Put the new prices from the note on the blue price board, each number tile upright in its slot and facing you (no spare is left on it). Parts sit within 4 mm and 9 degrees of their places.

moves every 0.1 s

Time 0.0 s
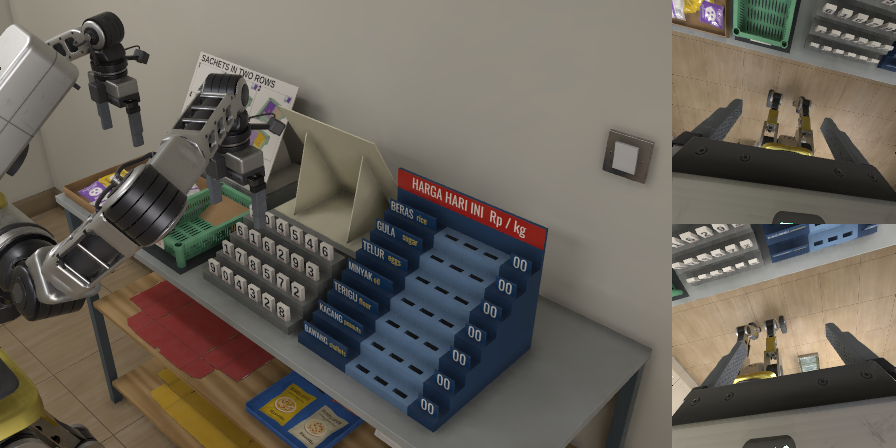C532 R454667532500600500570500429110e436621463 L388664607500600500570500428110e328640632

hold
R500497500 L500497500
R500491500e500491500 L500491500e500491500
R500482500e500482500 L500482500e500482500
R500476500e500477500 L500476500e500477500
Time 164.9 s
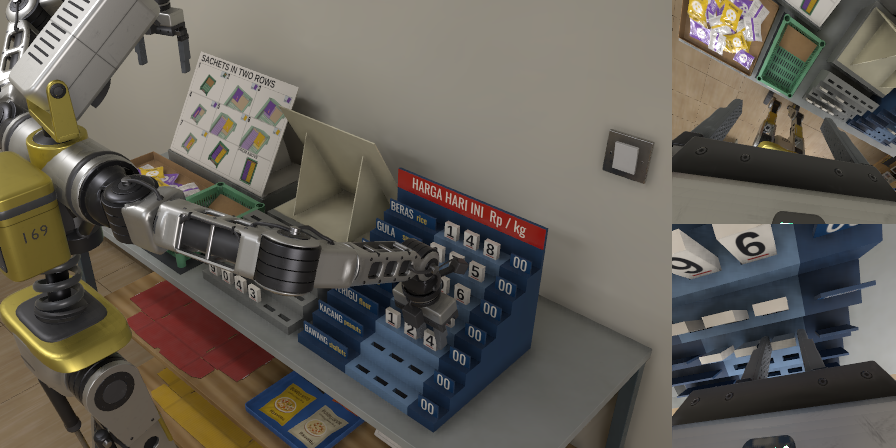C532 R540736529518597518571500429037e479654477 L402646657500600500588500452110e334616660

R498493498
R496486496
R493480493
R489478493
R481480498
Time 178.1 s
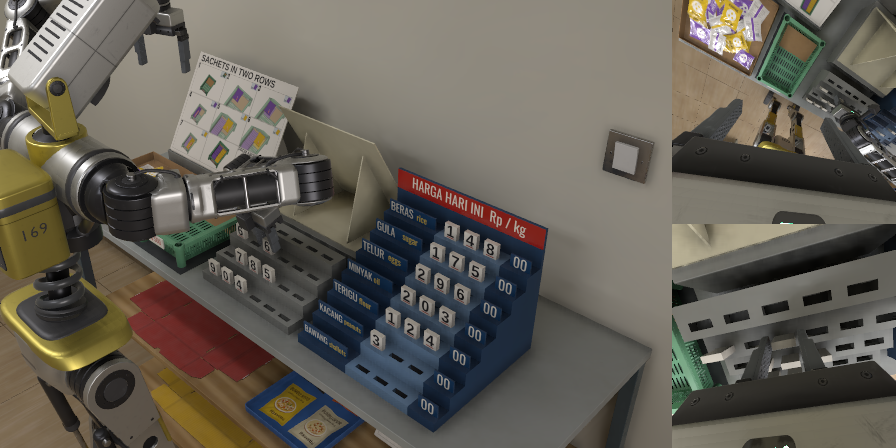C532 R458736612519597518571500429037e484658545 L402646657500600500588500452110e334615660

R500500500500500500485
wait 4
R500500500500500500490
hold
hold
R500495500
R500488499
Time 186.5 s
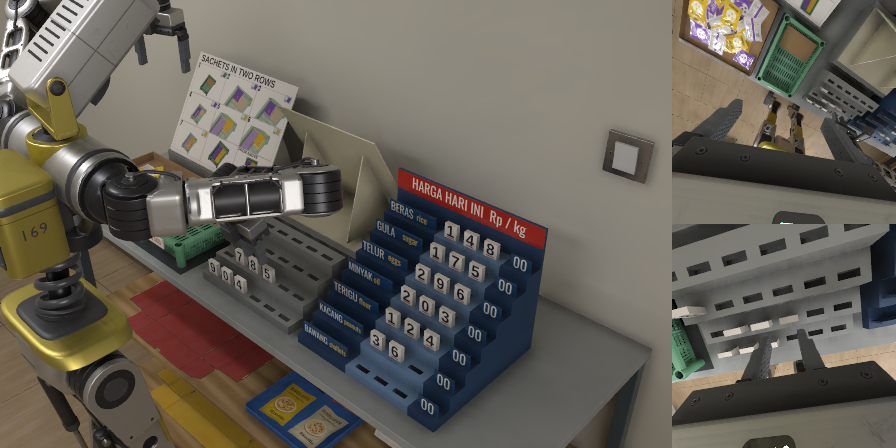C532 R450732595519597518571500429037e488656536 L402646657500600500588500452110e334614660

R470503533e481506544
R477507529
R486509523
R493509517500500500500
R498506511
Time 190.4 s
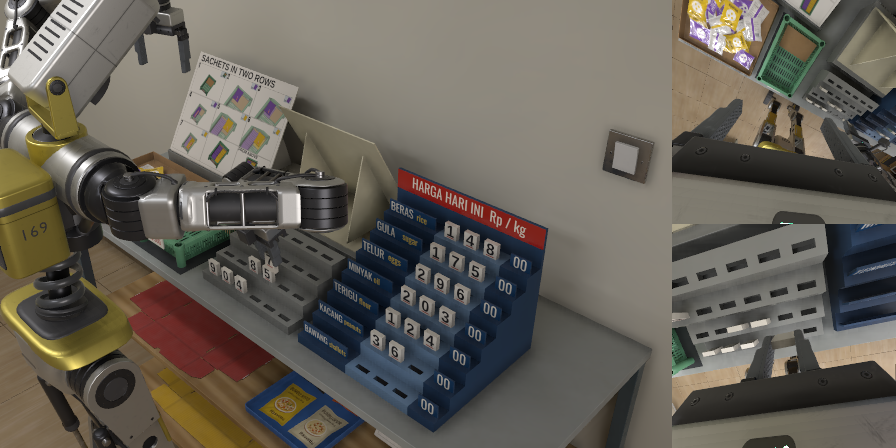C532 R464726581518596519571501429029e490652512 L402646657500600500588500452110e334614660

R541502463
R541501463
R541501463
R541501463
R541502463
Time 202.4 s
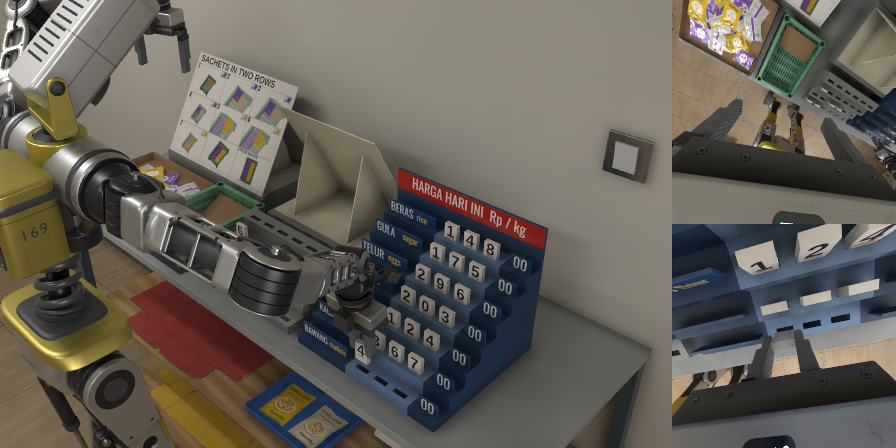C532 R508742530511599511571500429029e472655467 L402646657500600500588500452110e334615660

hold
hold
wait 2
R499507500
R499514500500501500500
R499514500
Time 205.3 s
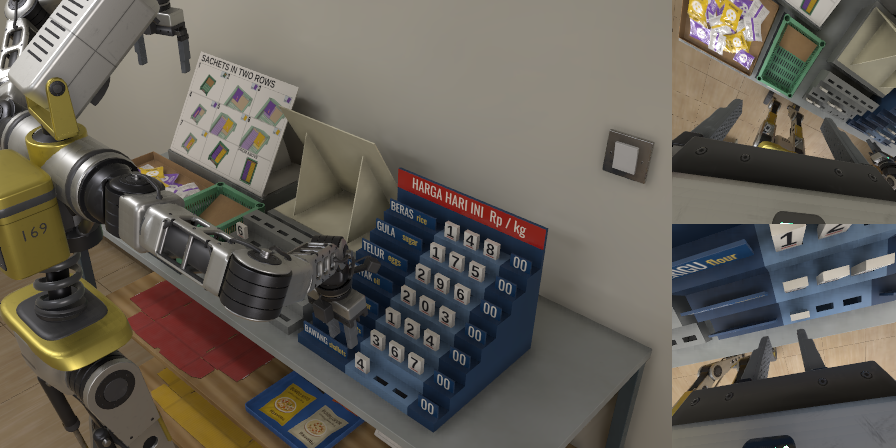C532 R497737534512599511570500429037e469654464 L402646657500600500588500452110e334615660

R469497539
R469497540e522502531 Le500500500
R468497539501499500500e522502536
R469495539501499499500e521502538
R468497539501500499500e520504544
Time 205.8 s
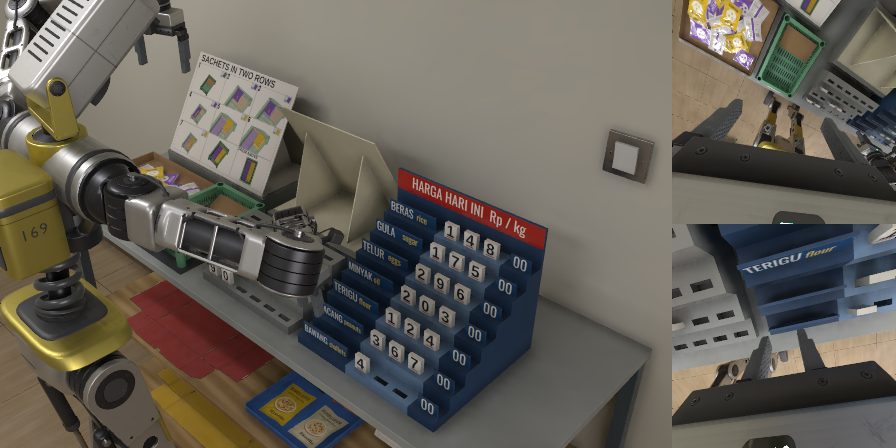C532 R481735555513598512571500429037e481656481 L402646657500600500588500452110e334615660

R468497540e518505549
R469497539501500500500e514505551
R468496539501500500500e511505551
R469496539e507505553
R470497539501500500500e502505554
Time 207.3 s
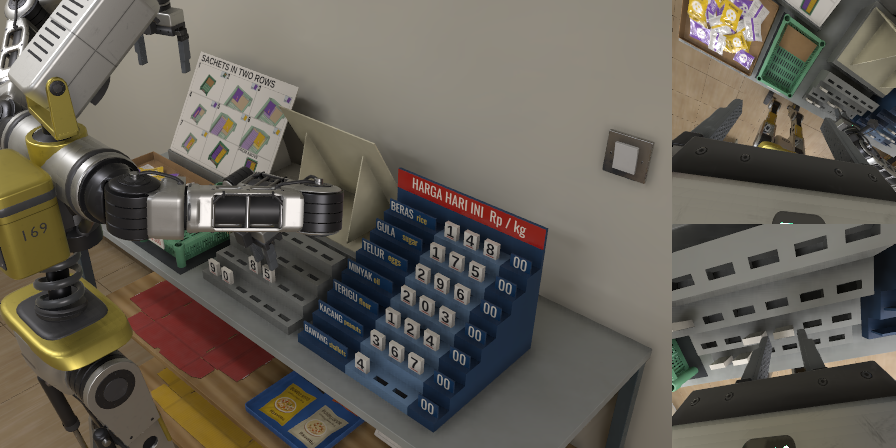C532 R457736595515598515571500430037e488663529 L402646657500600500588500452110e334615660

R501508501
R502515502500501501500
R502517502
R502513502
R501508501
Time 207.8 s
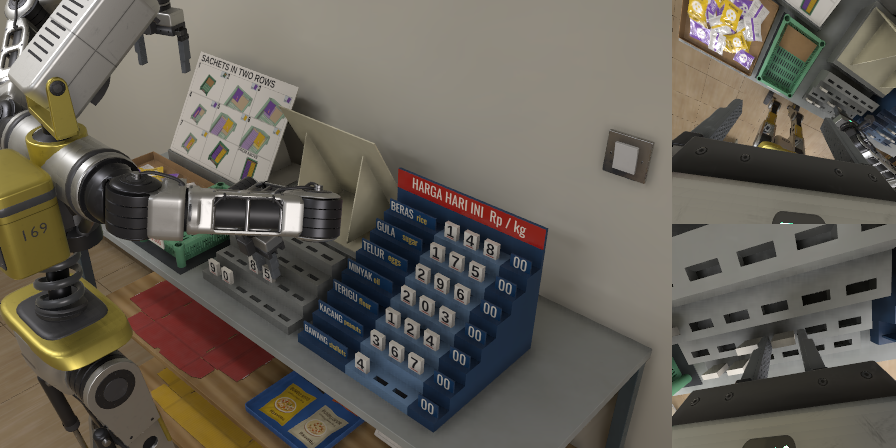C532 R458743595514598515570500429037e488667530 L402646657500600500588500452110e334615660

R500504501
hold
hold
R500500500500500500485
hold
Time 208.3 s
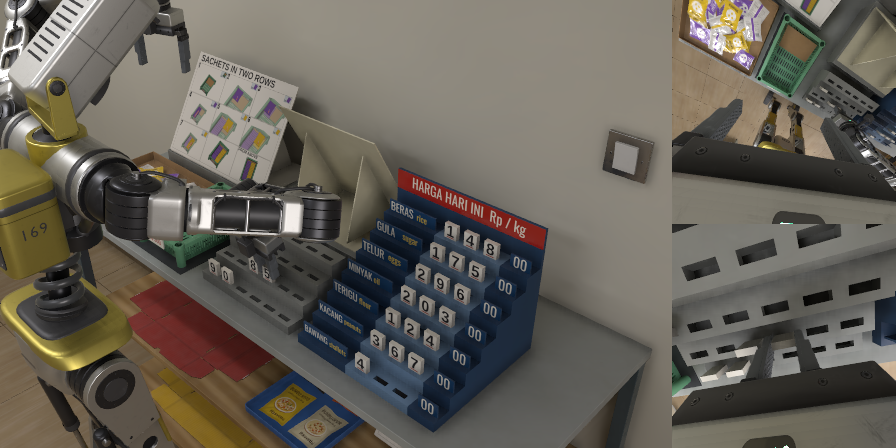C532 R458743596514598515570500429029e488667530 L402646657500600500588500452110e334615660

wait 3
R500500500500500500490
hold
hold
R500495500
R500488499e502491499
R498481497e503487498
R496477494
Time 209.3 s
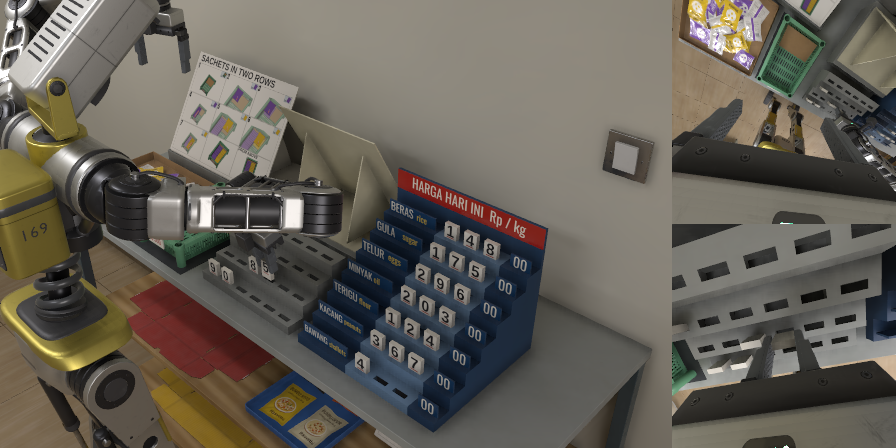C532 R458738595514598515570501429029e488664530 L402646657500600500588500452110e334615660

R496474488
R499473481
R507477473
R516483468
R526494463
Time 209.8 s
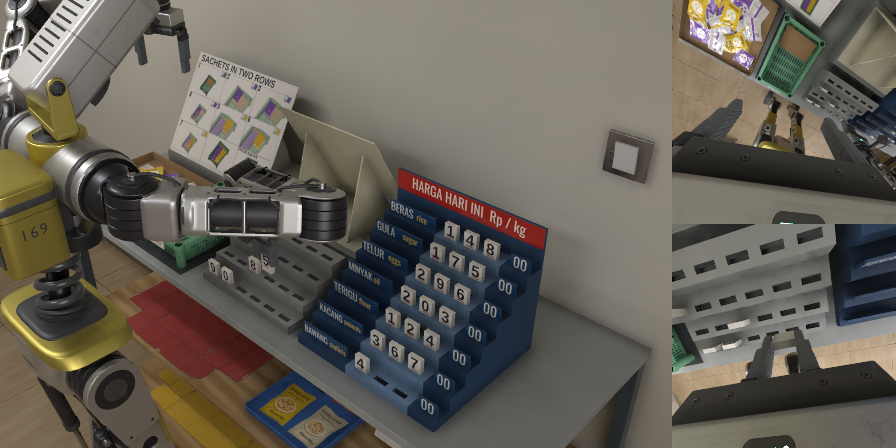C532 R461726582514598515571501429029e490658516 L402646657500600500588500452110e334615660

R533502460e497493442
R536507458e492493439
R537507458
R537507458
R536507458
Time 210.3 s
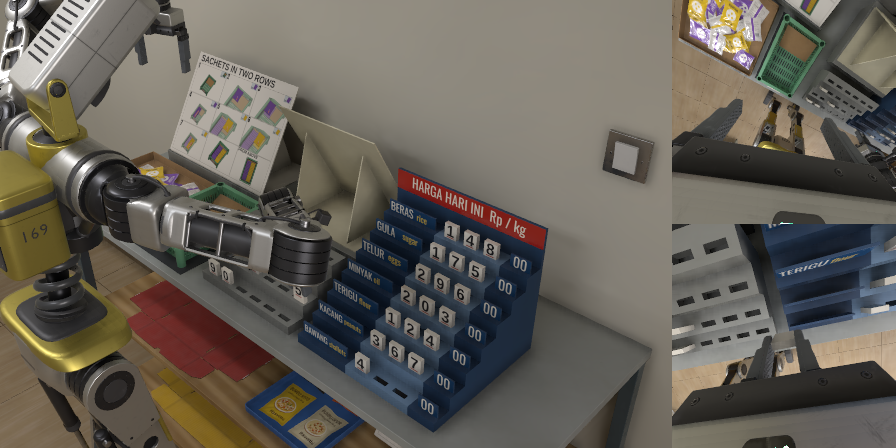C532 R479729558514598515571501429029e483656484 L402646657500600500588500452110e334615660

R536507458
R536506459
R537506459
R537506459
R537507458
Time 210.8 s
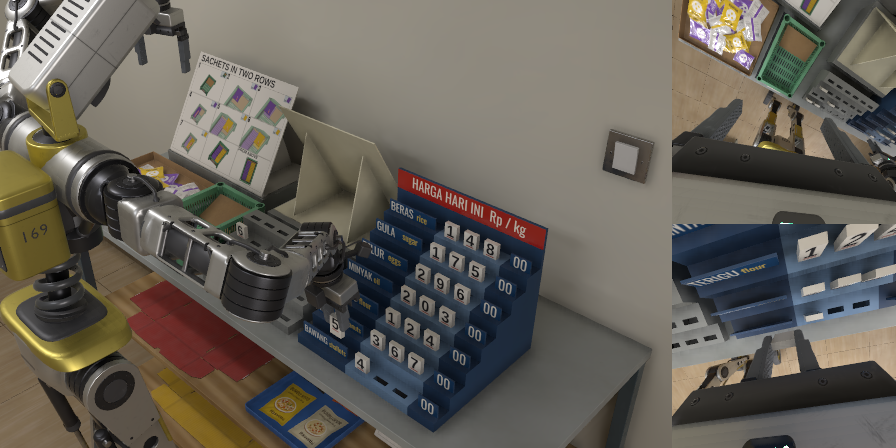C532 R498733535514598515570501429029e469655464 L402646657500600500588500452110e334615660

R536507460
R535510467500500499500
R533513477
R527515487
R520516494
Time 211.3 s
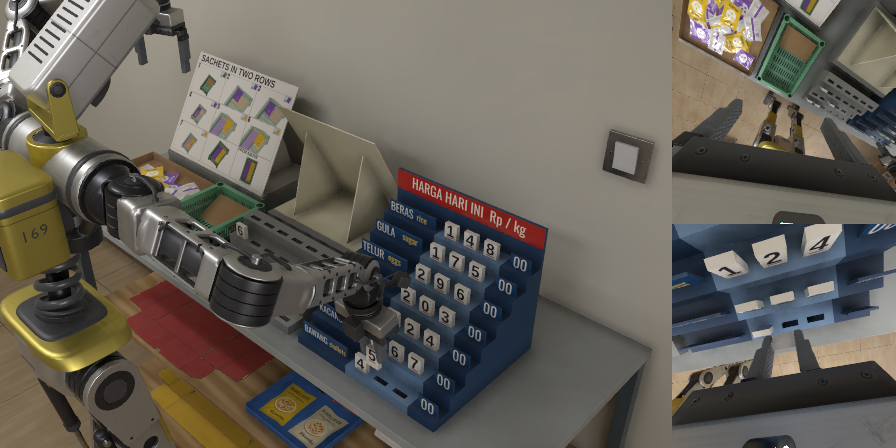C532 R514739521514598515571501429029e466654461 L402646657500600500588500452110e334615660

R512514499
R506510501
R502507501
R500504501
hold
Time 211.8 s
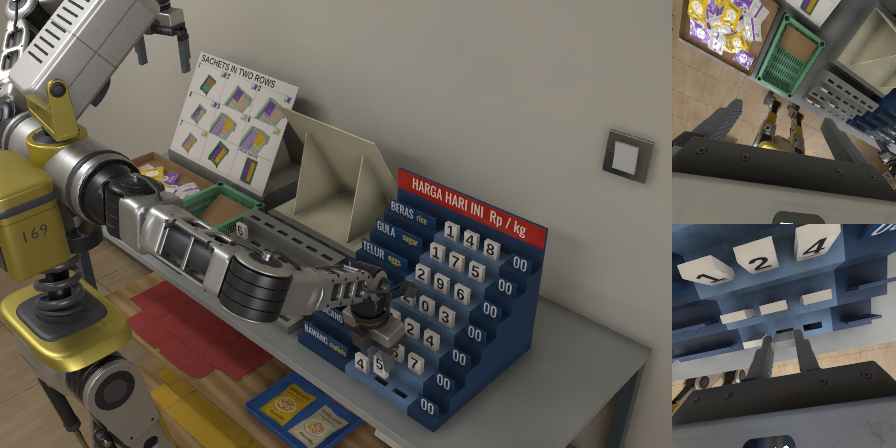C532 R516744521515598515570500429029e469655464 L402646657500600500588500452110e334615660

hold
R500500500
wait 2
R500506500
R500511501
R500512501
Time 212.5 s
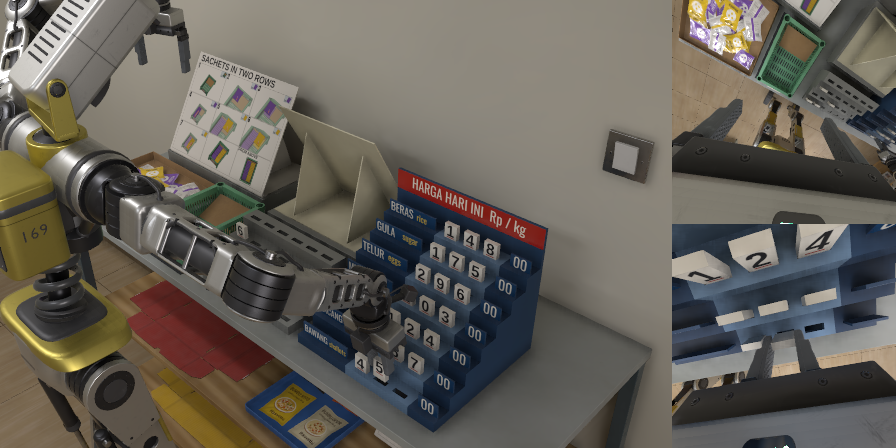C532 R516747522515598515571500429029e470655465 L402646657500600500588500452110e334615660

R500510500
R500509500
R501508500
R501506500
R500504500
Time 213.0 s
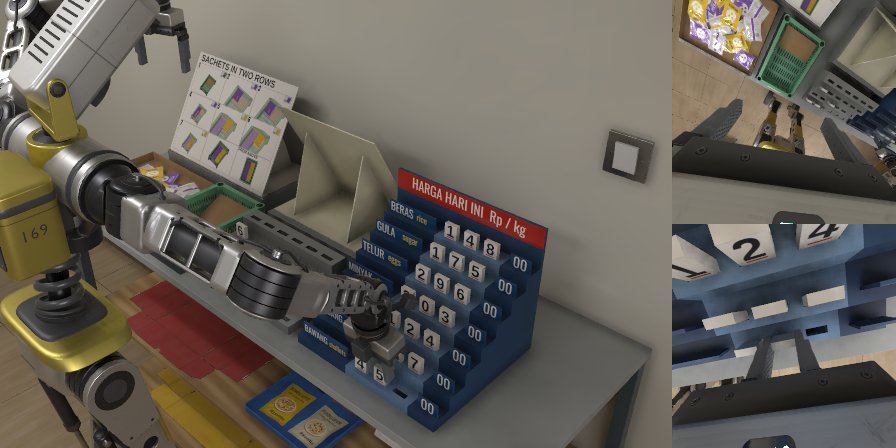C532 R516751522514598515570500429029e471656467 L402646657500600500588500452110e334615660

hold
R500501500
hold
hold
R500501500500500500515
R500501500500500500508
hold
hold
R500500500
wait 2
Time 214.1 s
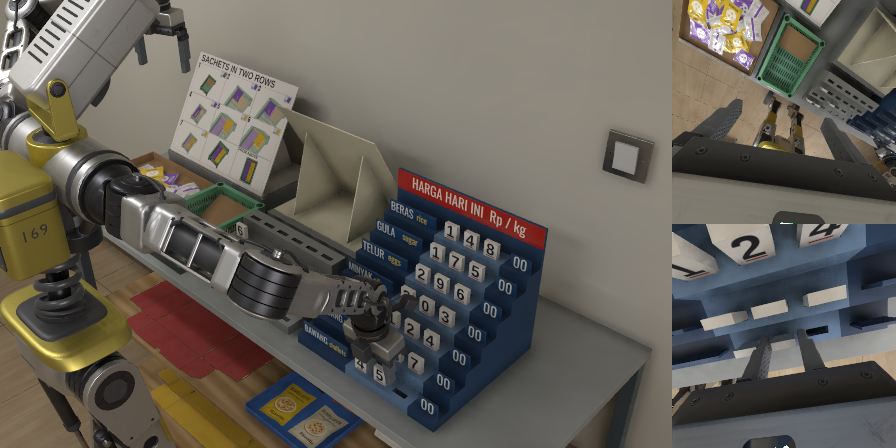C532 R516751522515598515570500429037e472656467 L402646657500600500588500452110e334615660

R498493498
R495486496
R493480493
R490478494
R483478501
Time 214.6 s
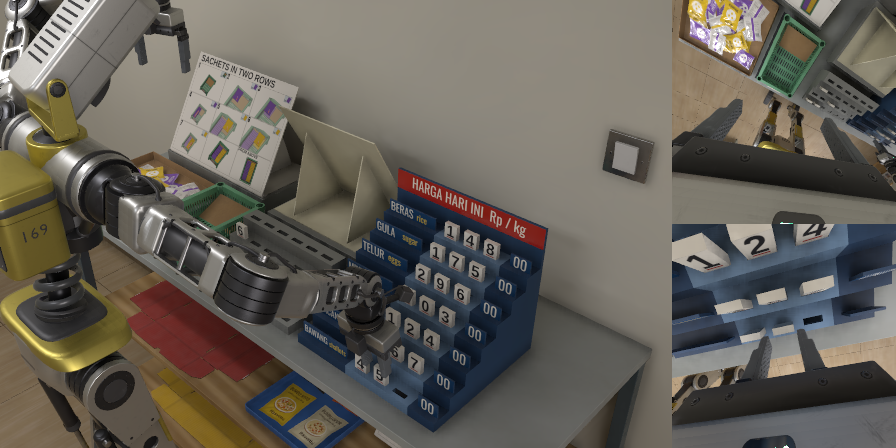C532 R513744519515598515570500429037e467654462 L402646657500600500588500452110e334615660

R475481511
R468489522499500500500
R464497531499500501500
R462501536
R462501536
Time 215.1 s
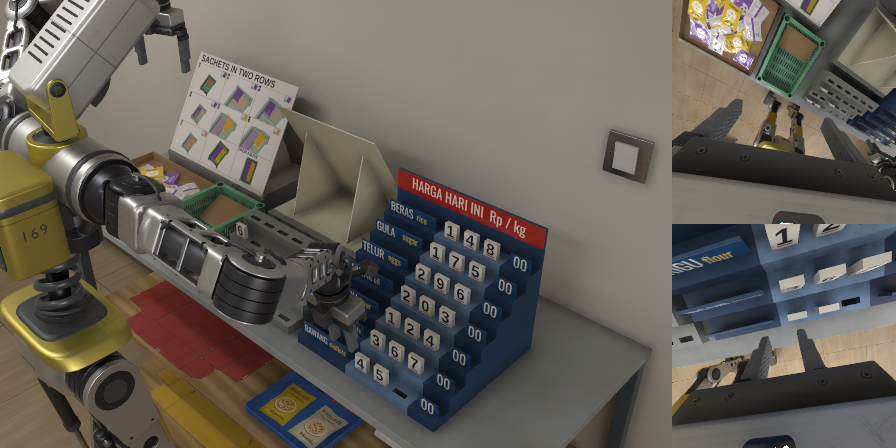C532 R497739532514598514570500429037e468655463 L402646657500600500588500452110e334615660

R462500536e521504524
R462500536499500501500e525503530
R462500536e525504537
R462500535e523506540
R461500535e522506546
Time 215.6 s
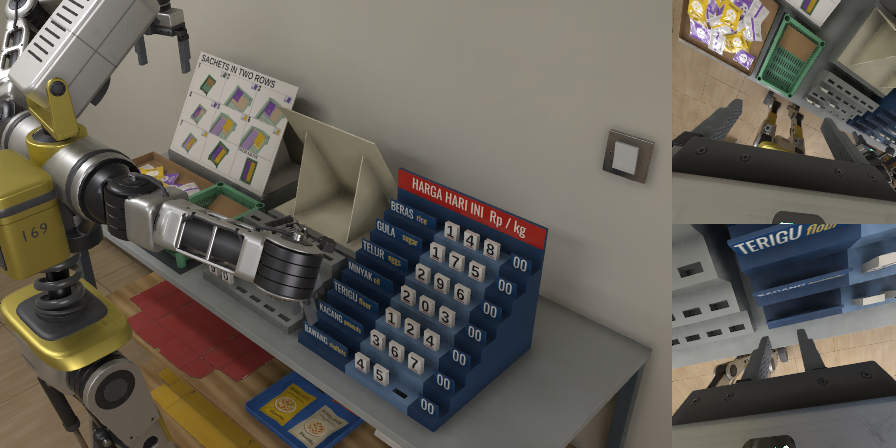C532 R477738553514598513571499429037e481657479 L402646657500600500588500452110e334615660

R461501536500500501500
R462501536
R462501536499500501500
R462500536
R462500535e501511559
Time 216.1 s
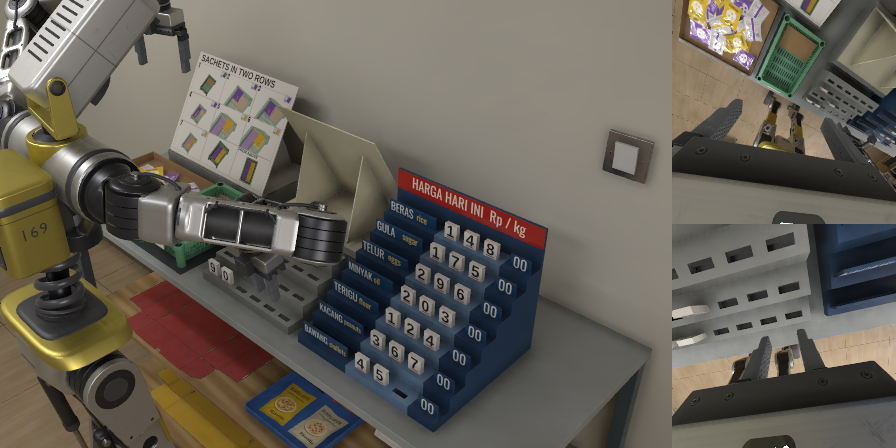C532 R458739573513598512571499429037e489663509 L402646657500600500588500452110e334615660

R462500535500500501500e495510559
R462500536e490510558
R462500536e485512555
R462500535500500501500e481510552
R462500535
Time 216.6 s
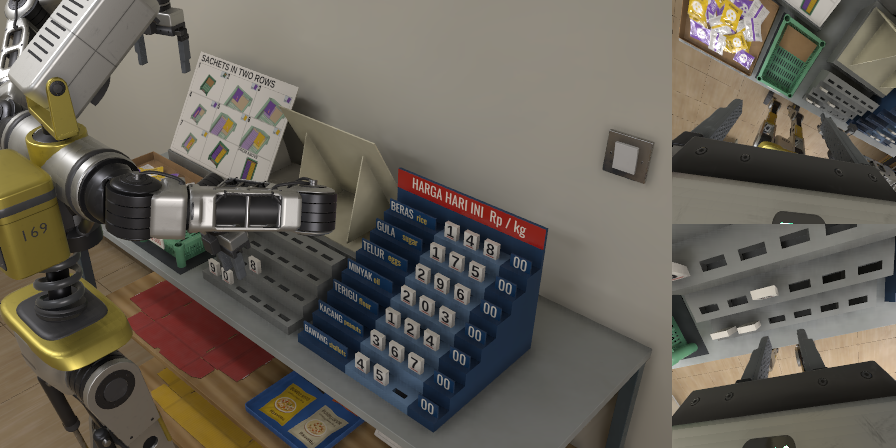C532 R438739593512599511570500429037e485669540 L402646657500600500588500452110e334615660

R463501535
R470504533
R478506529500500500500
R487508523
R494509518500499501500
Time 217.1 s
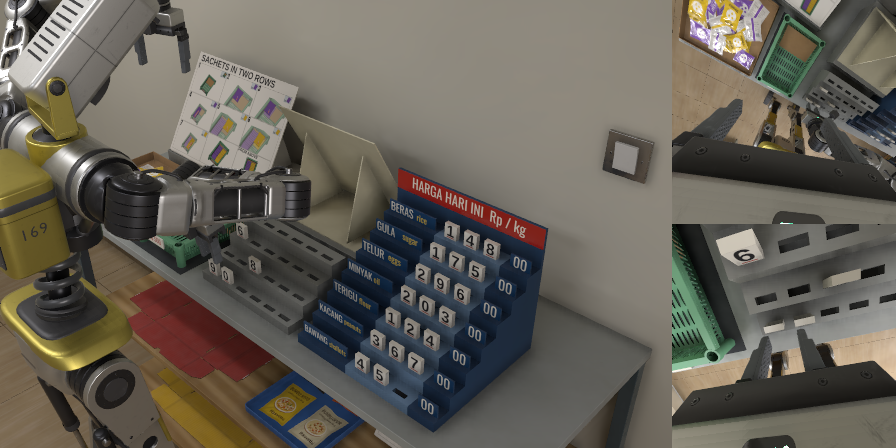C532 R425741610512599511570499429037e473674559 L402646657500600500588500452110e334615660

R498507511
R499504505
R500502502e499497503
Re500497502
hold
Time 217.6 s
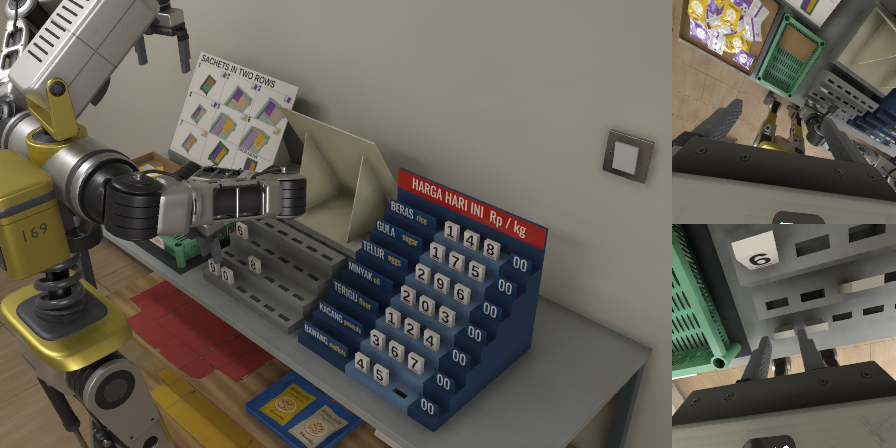C532 R424744613511599511571500429037e472674561 L402646657500600500588500452110e334615660

hold
R501508500
R501515501
R501517501
R501513501
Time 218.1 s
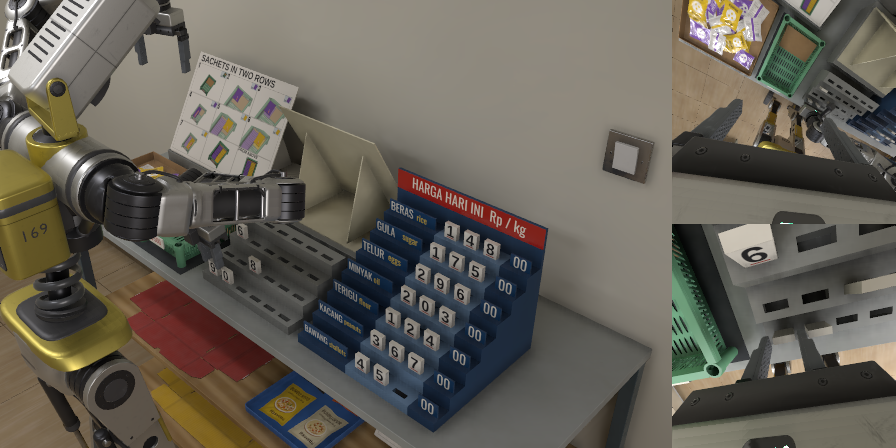C532 R425748613511599511571500429037e471677561 L402646657500600500588500452110e334615660

R501509501
hold
R500501500
R500500500500501500485
hold
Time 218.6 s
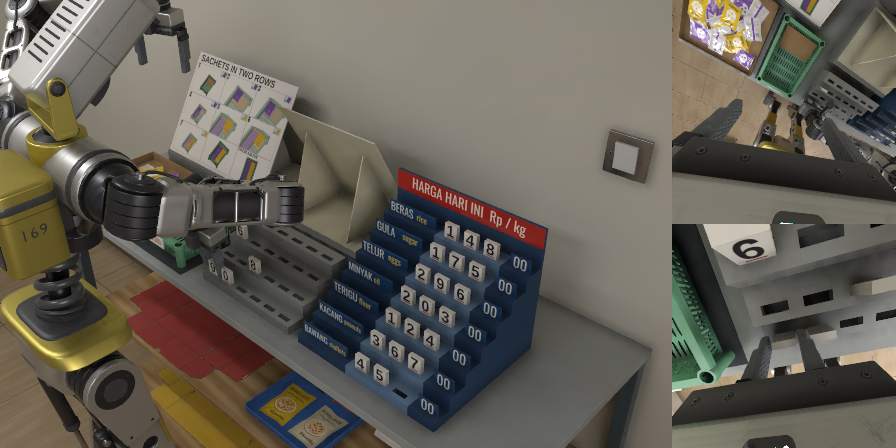C532 R425751613511599511570500429037e470678560 L402646657500600500588500452110e334615660

hold
hold
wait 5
R500500500500500500490
hold
hold
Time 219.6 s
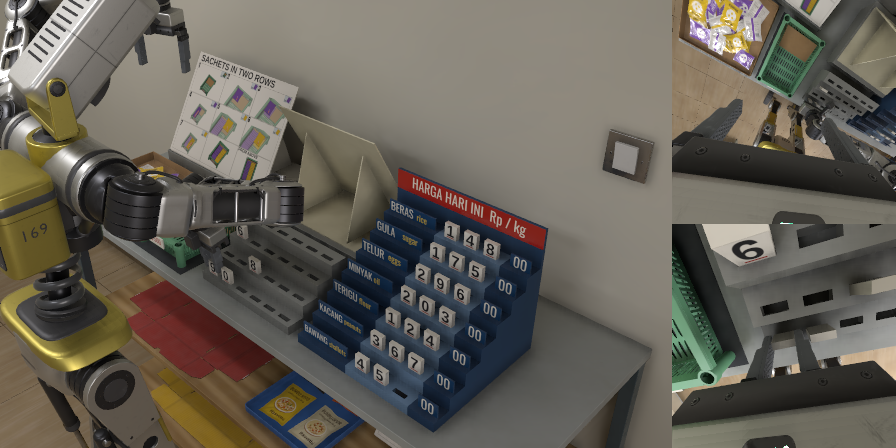C532 R425751613511599511570500429029e470678560 L402646657500600500588500452110e334615660

R500495500
R500489500
R498482497
R496477494
R496473489e507486498
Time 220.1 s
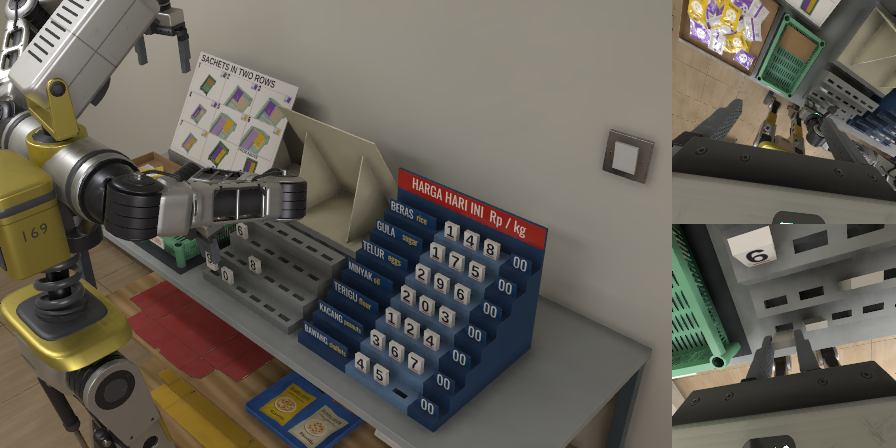C532 R424742612511599511570500429029e472675560 L402646657500600500588500452110e334615660

R500472482e511483494
R509476475e517484485
R519481470
R530490466
R537498464
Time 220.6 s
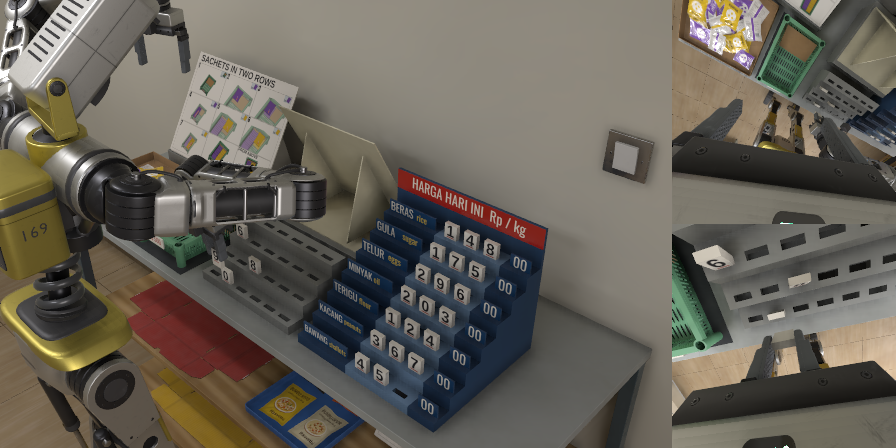C532 R432733596511599511570500429029e481668549 L402646657500600500588500452110e334615660

R541501463
R541501463e521488443
R541501462
R541501463
R541501463
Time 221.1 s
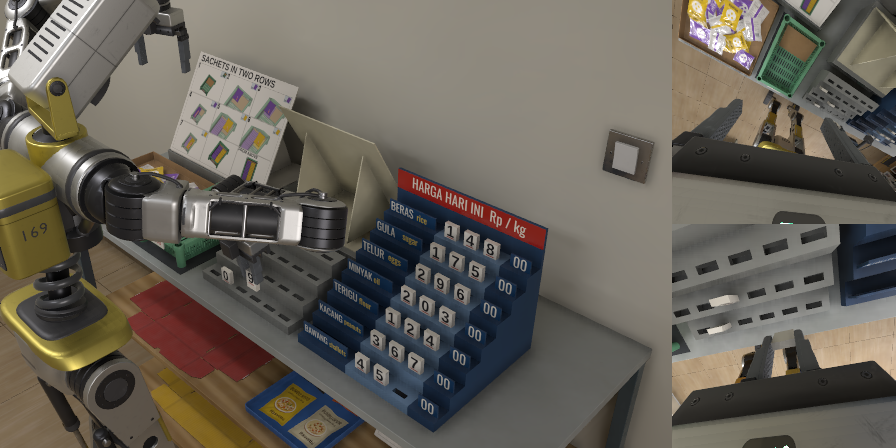C532 R454733575511599511570500429029e490662516 L402646657500600500588500452110e334615660

R541501463
R540500462
R541501462
R541501463
R541501463
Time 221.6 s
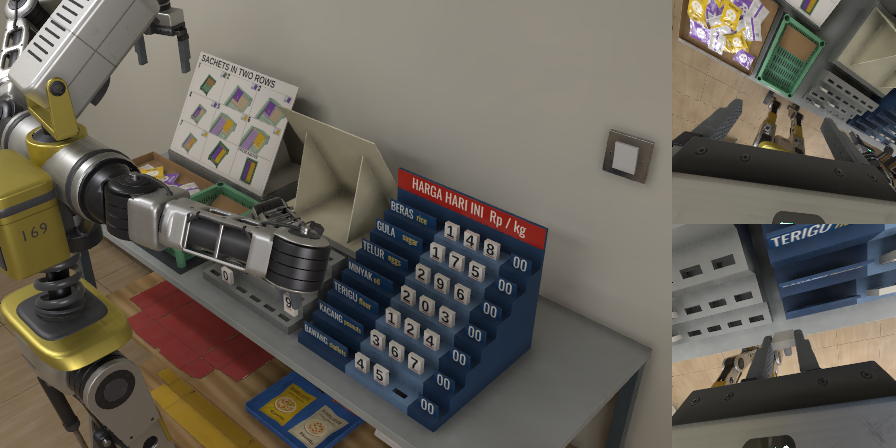C532 R475733554511599511570500429029e482658483 L402646657500600500588500452110e334615660

R541500463500500499500
R541501463
R541501463
R541501463
R541500463
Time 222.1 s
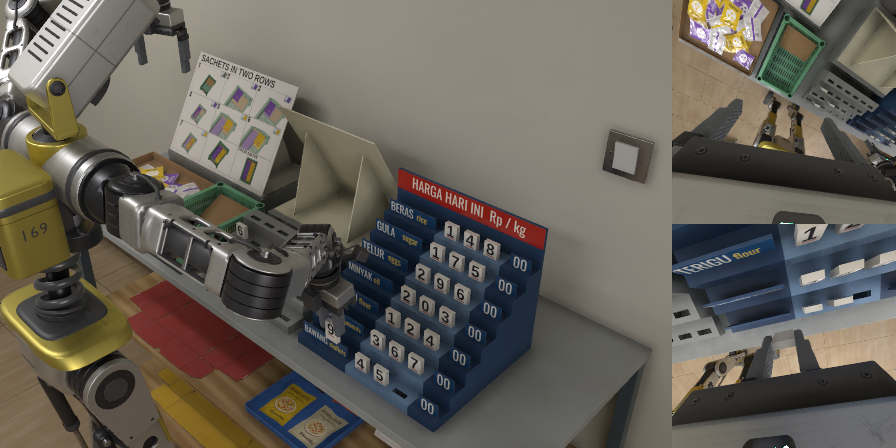C532 R496734533511599511570500429029e469654464 L402646657500600500588500452110e334615660

R541500463
R541500463e487501487 Le500500500
R540502464
R539506471
R537511479
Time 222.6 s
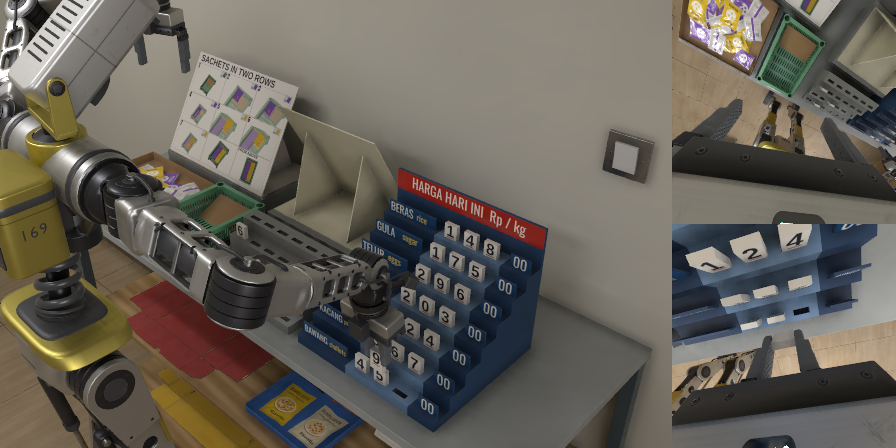C532 R516736514511599511570500429029e464654459 L402646657500600500588500452110e334615660

R530514490
R521514496
R512513500
R506510501
R502507501
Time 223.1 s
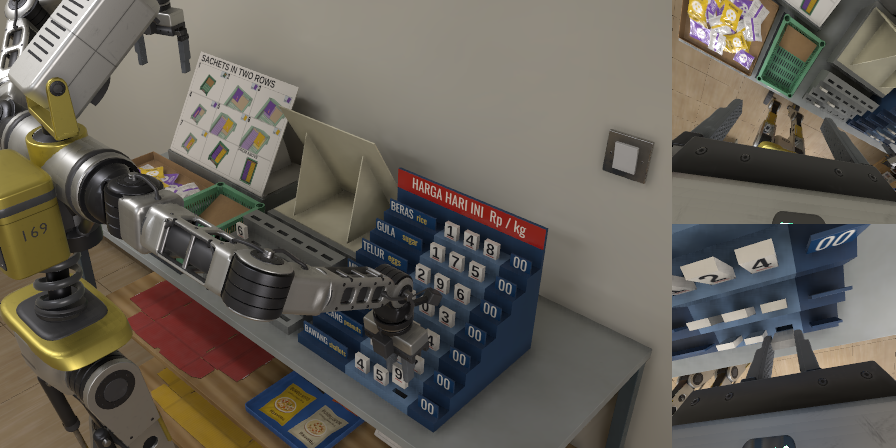C532 R524742512511599511570500429029e469655465 L402646657500600500588500452110e334615660

R500504501
hold
hold
R500500500
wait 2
R501507501
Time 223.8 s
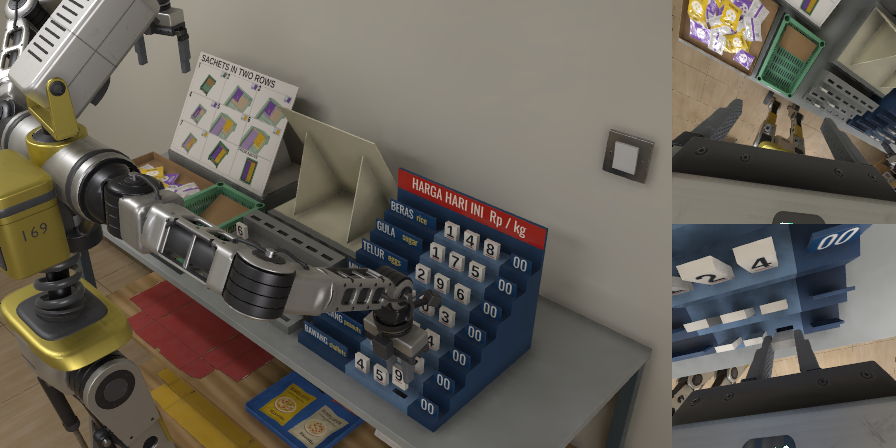C532 R524743513511599511570500429029e470655465 L402646657500600500588500452110e334615660

R501514501
R500514501
R500511501
R500509500
R500508500
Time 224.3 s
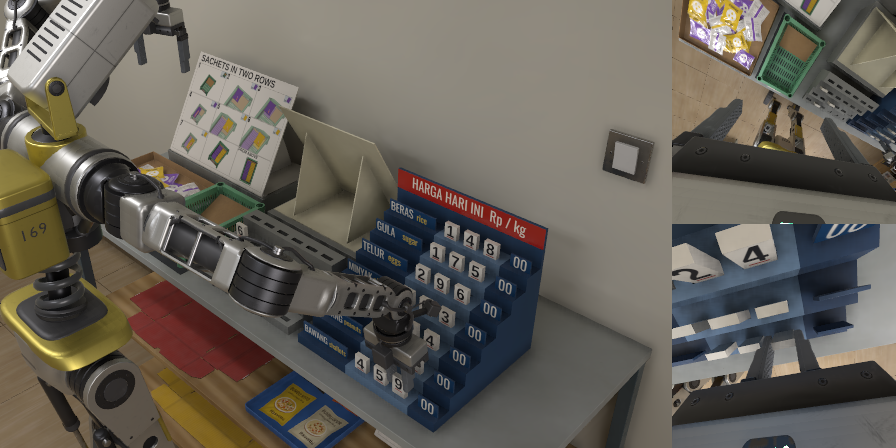C532 R524749513511599511570500429029e472656467 L402646657500600500588500452110e334615660

R501509500
R500505500
hold
hold
hold
R500502500500500500515
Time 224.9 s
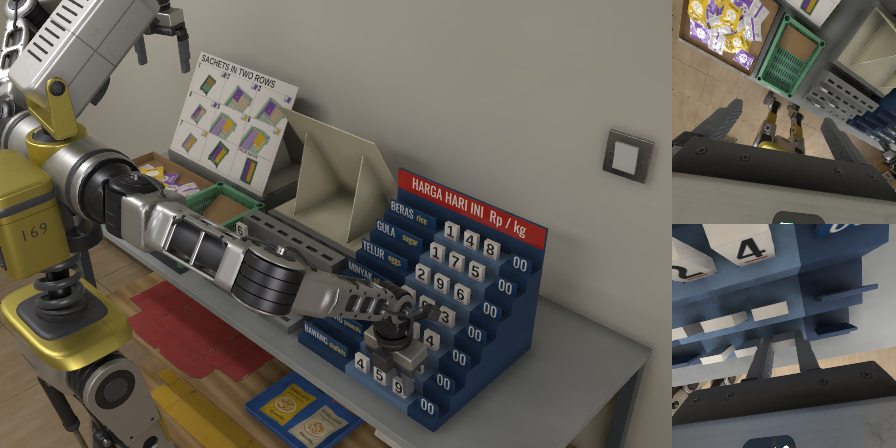C532 R525751513511599511570500429029e473656468 L402646657500600500588500452110e334615660

R500502500500500500508
hold
hold
hold
hold
R499492499
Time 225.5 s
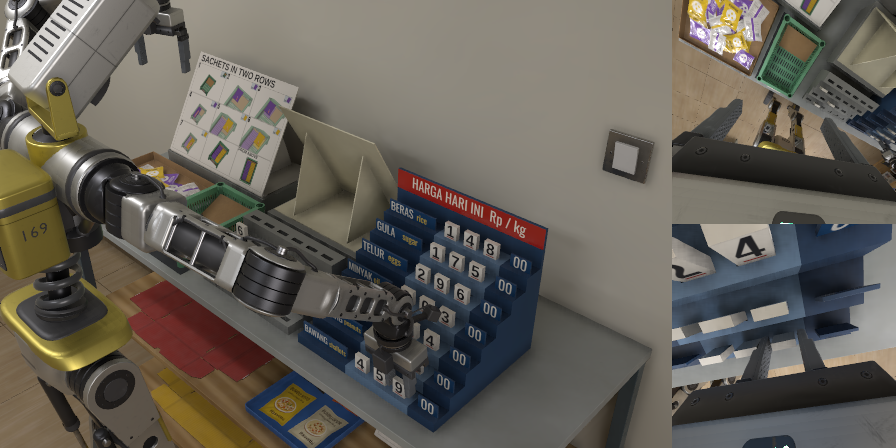C532 R525751513511599511570500429037e473656469 L402646657500600500588500452110e334615660

R498484498
R496476496
R494470495500500500540
R493459497501500500540
R490450500501500500540
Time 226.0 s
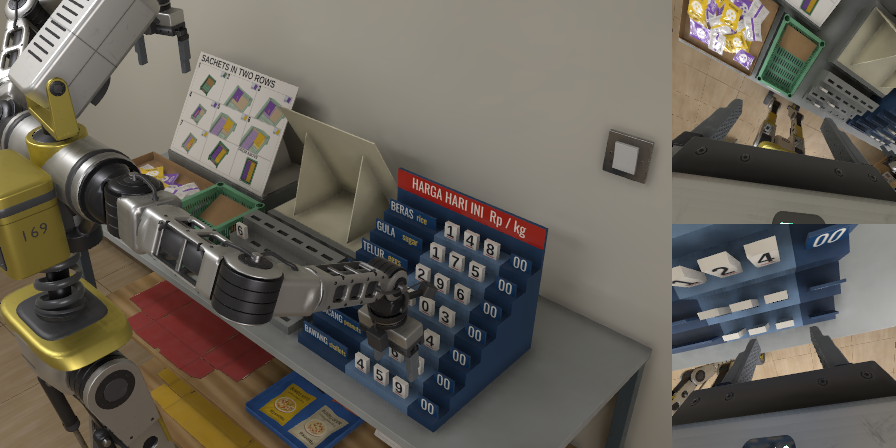C532 R522734511512599512570500429079e466654461 L402646657500600500588500452110e334615660

R489445502501500499540e480499482
R489445503502499498500e480503485
R489446503503499498500
R489445503503500498500
R489445503502500498500
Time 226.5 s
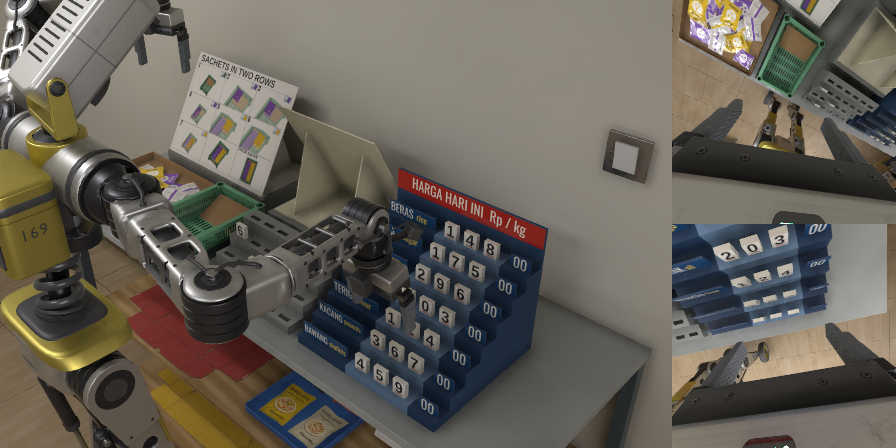C532 R516704513516597516571500429110e456654454 L402646657500600500588500452110e334615660

R488445504502500498500
R489446504502500499500
R489449503502500499500e505502504
R491459503e507502505
R494470503e509500507
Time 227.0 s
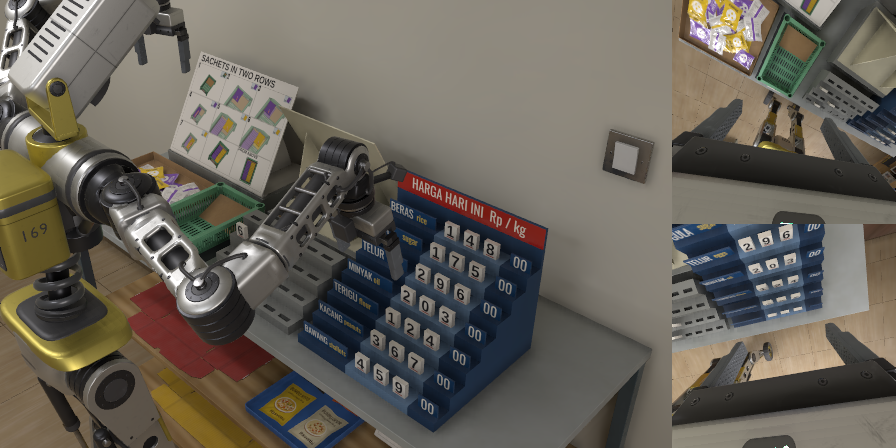C532 R510679514519596518570500429110e456655454 L402646657500600500588500452110e334615660

R496481502
R498489501
R499495500
hold
hold
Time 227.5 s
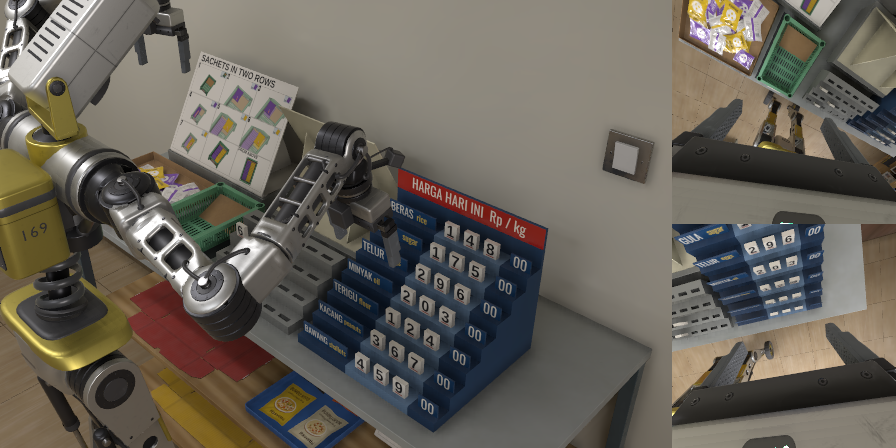C532 R509674515519597518570500429110e458654455 L402646657500600500588500452110e334615660

hold
hold
hold
hold
hold
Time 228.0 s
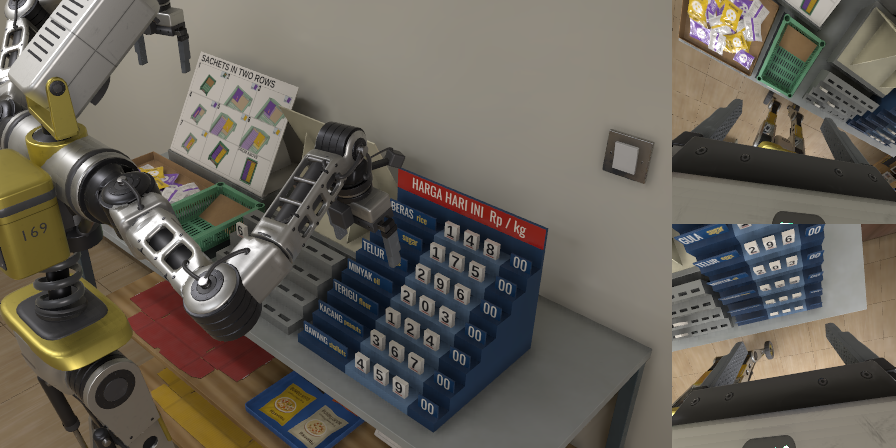C532 R509675515519597518570500429110e458654455 L402646657500600500588500452110e334615660

done
